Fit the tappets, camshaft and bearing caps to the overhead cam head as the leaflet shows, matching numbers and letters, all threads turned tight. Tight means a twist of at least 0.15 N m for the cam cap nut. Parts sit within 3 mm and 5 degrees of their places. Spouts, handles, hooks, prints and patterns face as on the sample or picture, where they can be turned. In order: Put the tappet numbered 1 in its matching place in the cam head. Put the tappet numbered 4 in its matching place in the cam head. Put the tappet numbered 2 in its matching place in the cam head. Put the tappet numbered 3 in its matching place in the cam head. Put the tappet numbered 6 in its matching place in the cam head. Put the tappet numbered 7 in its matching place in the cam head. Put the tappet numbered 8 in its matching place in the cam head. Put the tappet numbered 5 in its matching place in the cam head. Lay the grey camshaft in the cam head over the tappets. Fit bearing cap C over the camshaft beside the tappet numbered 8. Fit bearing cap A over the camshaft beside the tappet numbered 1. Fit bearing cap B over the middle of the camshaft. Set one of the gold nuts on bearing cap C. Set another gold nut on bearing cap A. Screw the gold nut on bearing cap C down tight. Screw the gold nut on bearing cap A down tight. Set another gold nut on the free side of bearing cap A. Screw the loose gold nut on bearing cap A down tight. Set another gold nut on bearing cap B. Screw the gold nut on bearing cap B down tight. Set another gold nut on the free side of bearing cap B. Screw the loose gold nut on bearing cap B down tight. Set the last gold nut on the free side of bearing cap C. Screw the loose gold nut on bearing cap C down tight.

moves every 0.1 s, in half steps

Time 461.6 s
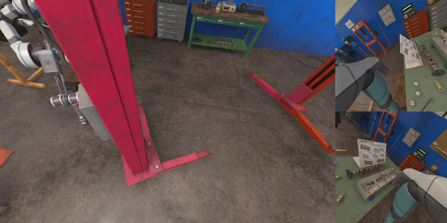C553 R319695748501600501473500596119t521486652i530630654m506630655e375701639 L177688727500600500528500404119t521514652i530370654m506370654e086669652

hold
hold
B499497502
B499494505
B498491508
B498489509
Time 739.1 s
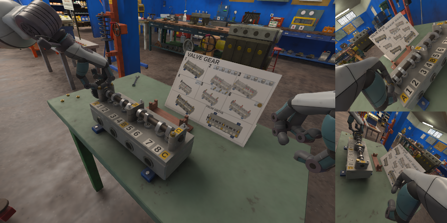C535 R562556300500600500491500600010t524537633i526580635m509554592e539534172 L433572385499600500411499455000t528456634i527428636m509446580e300533402

L504502500498574500500
L506502500500574500500
L506504500498574498500
L504504500498554498500
L504504500498524500500
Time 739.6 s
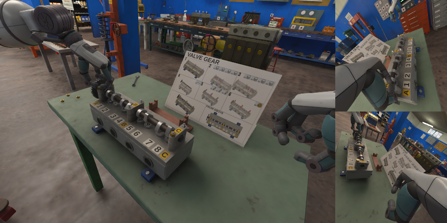C535 R562556300500600500491500600010t524537633i526580635m509554592e539534172 L434572386500600500401500510000t529455633i527428636m509444579e297536400

Lt498480489i504521486
hold
L502504500t499481489i504520487
L502504500500502500500t499490495i502510494
Lt501500500i501500500
L502504500500500500500t500501500i500499500
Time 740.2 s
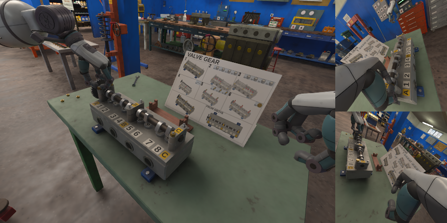C535 R562556300500600500491500600010t524537633i526580635m509554592e539534172 L434572386500600500401500512000t529456633i527428636m509444579e298536401

Lt500501500
Lt500501500i500498500
Lt500502500i500498500
Lt500506501i500494500m500500501
Lt498510502i499493500m500501507
Lt497508500i499494499m500502509
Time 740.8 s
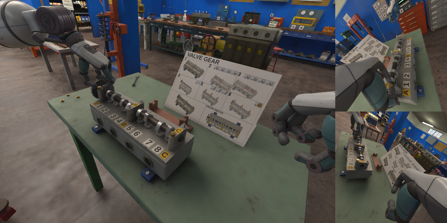C535 R563556300500600500491500600010t524537633i526580635m509554592e539534172 L434572386500600500401500512011t527464634i527421636m509445583e298536401

Lt497502499m500501509
Lt498499499i500499499m500500507
hold
Lt499499500m500500503
hold
L500492500
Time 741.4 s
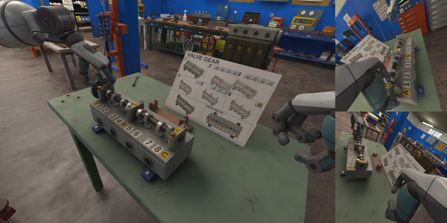C535 R563556300500600500491500600010t524537633i526580635m509554592e539534172 L434572386500600500401500512011t525464633i526419635m509446593e298536401

L500478500e502486500
L489460509500496500500
L470444526500490500500
L447454543500484500500
L432480556500484500500
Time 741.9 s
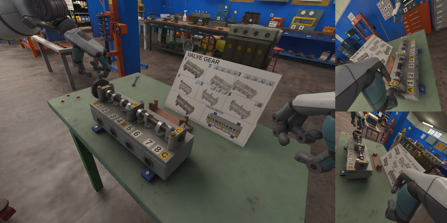C535 R563556300499600500491500600010t524537633i526580635m509554592e539534172 L428562391500600500400500505011t524464633i526419635m509446593e293534398

L426506563500484500500
L426520565500484500500
L428526563500484502500
L428530561500484502500
L428536559500484500500
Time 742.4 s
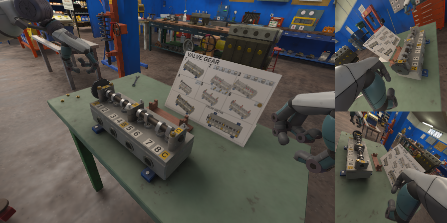C535 R563556300499600500491500600010t524537633i526580635m509554592e539534172 L409567407500600500400500490011t524464633i526419635m509446593e275539386

L430538560500484500500
L430542560500482502500
L432546558502482502500
L436552556502484500500e461514459
L441560550500484500500e464514464
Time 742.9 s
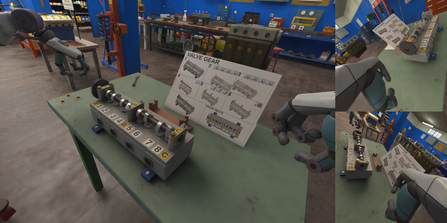C535 R563556300500600500491500600010t524537633i526580635m509554592e539534172 L390579423500600500403500475011t524464633i526419635m509446593e263542374

Re504504502 L449568545500484500500e472514468
L457578537502484500500
L472574524502488500500
L487554509502492500500
L498530502
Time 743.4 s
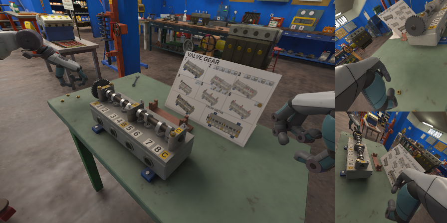C535 R562556300500600500491500600010t524537633i526580635m509554592e539535172 L380597431500600500407500463011t524464633i526419635m509446593e257544368

L500512500
L500502500
hold
hold
L500500500500498500500
L500504500500492500500
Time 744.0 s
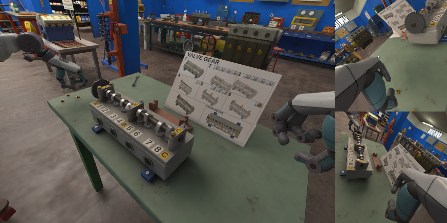C535 R563556300500600500491500600010t524537633i526580635m509554592e539535172 L380598431500600500408500462011t524464633i526419635m509446593e257544368

L498508498500484500500
L496514498500476500500
L496518500500468500500
L498520500500466500500
L500520500500464502500
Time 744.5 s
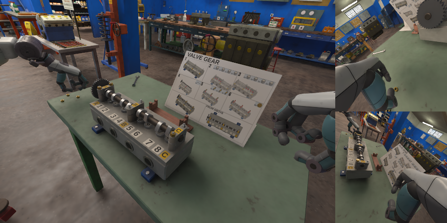C535 R563556300500600500491500600010t524537633i526580635m509554592e539535172 L379602431500600500421500439011t524464633i526419635m509446593e256544366

L500520498500464502500
L500520500500466500500
L500520500500466500500
L500520500502466502500
L500522500502472502500
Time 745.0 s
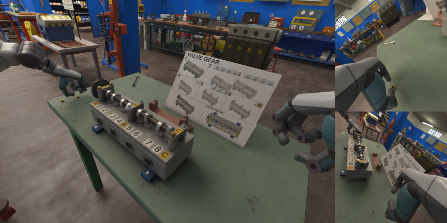C535 R563556300500600500491500600010t524537633i526580635m509554592e539535172 L380608431499600500444499417011t524464633i526419635m509446593e257544368

L500526500500480500500
L500524498500490500500
L500518498
hold
hold
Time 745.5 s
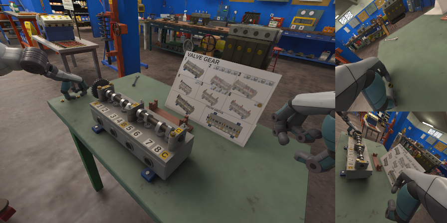C535 R563556300500600500491500600010t524537633i526580635m509554592e539535172 L379612431499600500449499414011t524464633i526419635m509446593e258544369

hold
Lt500498500i500503500
Lt500496500i500504500
Li500504500
Li500504500
Li501504500
Lt500498500i501504500
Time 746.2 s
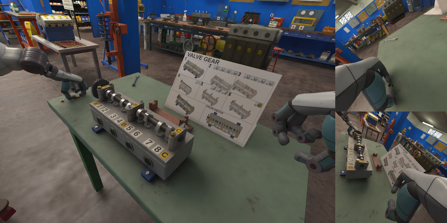C535 R563556300500600500491500600010t524537633i526580635m509554592e539535172 L379612431499600500449499414004t524460633i527425635m509446593e258544369

Lt500497500i501504500
Lt500497500i500504500
Lt499500500i500501500
Lt500499499m500500499
L500500500t500497498i500502498m500500497
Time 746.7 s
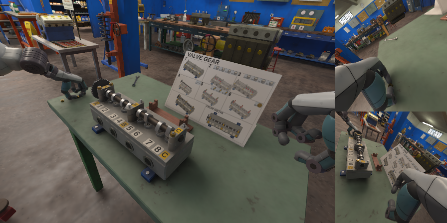C535 R563556300500600500491500600010t524537633i526580635m509554592e539535172 L379612431499600500449499414001t524459633i527428635m509446593e258544369

Lt501495498i501504498m500501496
Lm500500496
Lt501495499i501505499m500500496
Li500505498m500500496
Lm500500496
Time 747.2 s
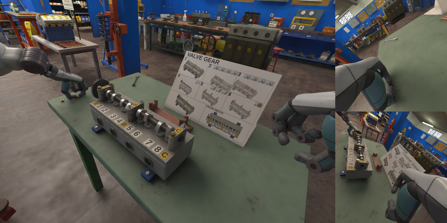C535 R563556300500600500491500600010t524537633i526580635m509554592e539535172 L379612431499600500449499414000t524457633i527429635m509446586e258544369

Lt501495498i501505498m500500496
Lm500500496
L500498500
L500494500m500499497
L500482500
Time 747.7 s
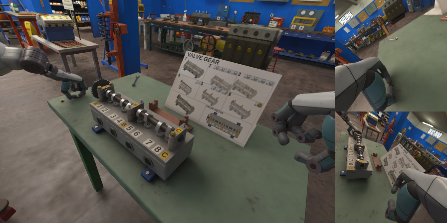C535 R563556300500600500491500600010t524537633i526580635m509554592e539535172 L379611431499600500449499414000t524457633i528429635m509446581e258544369

L502466498500504500500
L506444494500508500500m500499499
L513418491500514500500
L523402485500518500500
L534402478500518500500
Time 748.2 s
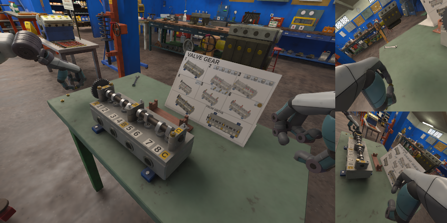C535 R562556300500600500491500600010t524537633i526580635m509554592e539535172 L382594429499600500442500419000t524457633i528429635m509444579e258543369

L546410471498518500500
L557420464498518500500
L565430456500520500500
L571438453500520500500
L576448449498518500500
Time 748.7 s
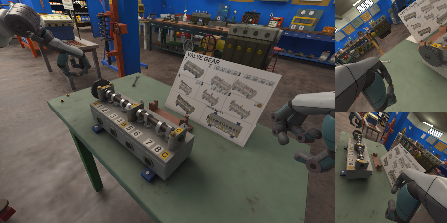C535 R563556300500600500491500600010t524537633i526580635m509554592e539535172 L397574419499600500428500430000t524457633i528429635m509444579e268542380

Re498500500 L580456447498518500500e564488556
L584464445500518500500e568486557
L586470442500518500500e573486555
L586476442500518500500e577486553
L586476442500520500500
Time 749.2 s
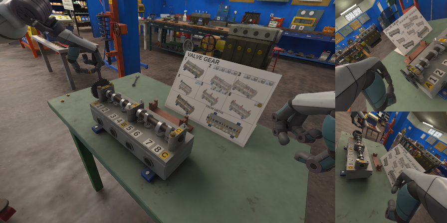C535 R563556300500600500491500600010t524537633i526580635m509554592e539535172 L420564404499600500418499443000t524457633i528429635m509444579e287539395

L586482442498520500500
L588488442498518498500
L588492442500518498500e590488540
Re500502498 L586492440500518500500e594480536
L586492440500518500500
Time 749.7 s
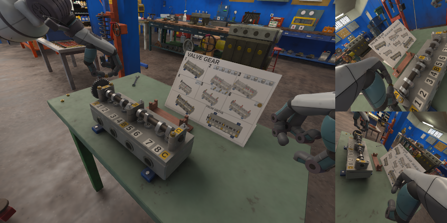C535 R563557300499600499491501600010t524537633i526580635m509554592e539536172 L443561388499600500409499458000t524457633i528429635m509444579e312535407

L588494440500518498500
L588502440498520498500e599494523
L588500442498520498500e599490517
L588504442500518500500e603492513
L586508442500518498500e604498507
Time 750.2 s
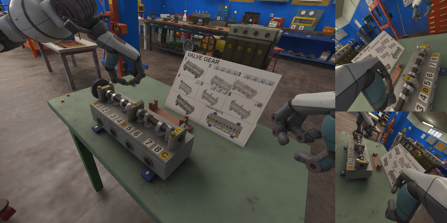C535 R563556300500600500491500600010t524537633i526580635m509554592e539535172 L467560372499600500403499475000t524457633i528429635m509444579e340533412

L569518452500516498500e580506503
L542530473500510498500e542516503
L517526489500506498500
L502514498
L498502500i501506497
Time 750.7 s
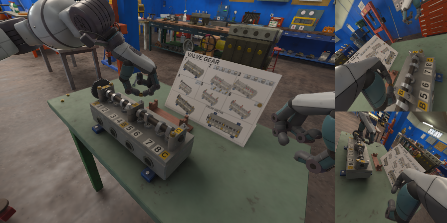C535 R563556300500600500491500600010t524537633i526580635m509554592e539535172 L478565365499600500401499484000t524457633i528429635m509444579e352535413

hold
hold
hold
hold
L500508502
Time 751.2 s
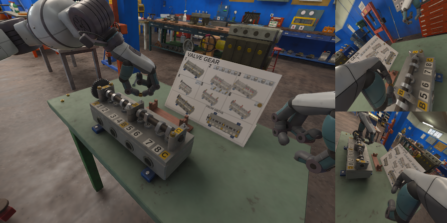C535 R563556300500600500491500600010t524537633i526580635m509554592e539535172 L477566365500600500401500484000t524457633i528429635m509444579e352535413

L500516502498498500500
L500516502
L500512502
L500506500
L500504500
